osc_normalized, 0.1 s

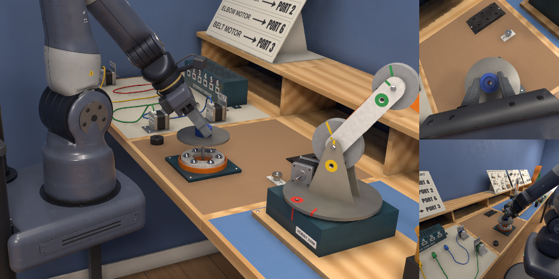R 346 -48 96, 50 -31 -81, -52 -85 0, 37. Camera -447 -1011 573, 60 71 -38, 77 -63 3

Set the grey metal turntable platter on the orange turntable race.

[0.000, 0.002, -0.015, 0.000, 0.000, 0.000, 0.49]
